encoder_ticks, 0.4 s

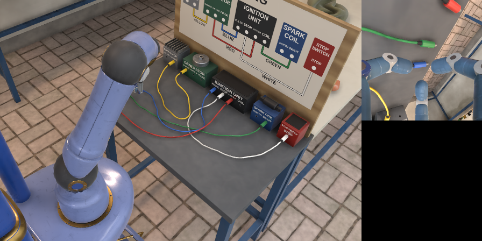R joints 32 23 60 116 9 36 -64, 444 245 59, 7 49 -87, 14 86 50, 28, tips 0 -22 133, 19 11 133, -19 11 133. Torso joints 377. Base. Camera -163 -535 910, 52 44 -73, 69 -72 5
2409,2314,2728,3369,2150,2456,1318,28,0,-22,133,19,11,133,-19,11,133,377,0,0,2048

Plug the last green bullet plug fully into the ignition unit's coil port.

2357,2361,2718,3364,2104,2446,1285,29,0,-22,133,19,11,133,-20,11,132,377,0,0,2048
